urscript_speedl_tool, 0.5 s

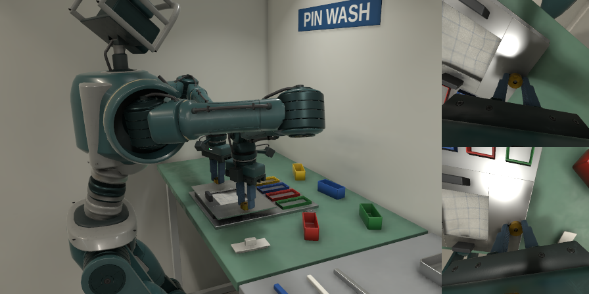R 56 432 955, 2 100 2, 68 0 -73, 27. L -27 434 1162, -1 100 -1, -63 0 78, 27. Base. Camera 484, -1 27 96, 100 4 0

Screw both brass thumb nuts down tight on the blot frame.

speedl(in_tool([0.000, 0.000, 0.001, -0.02, 0.00, 2.15]), a=5) # right
rq_move(254) # right
speedl(in_tool([-0.001, 0.001, 0.000, 0.00, -0.01, 2.14]), a=5) # left
rq_move(254) # left
set_base([0.000, 0.000, 0.000])
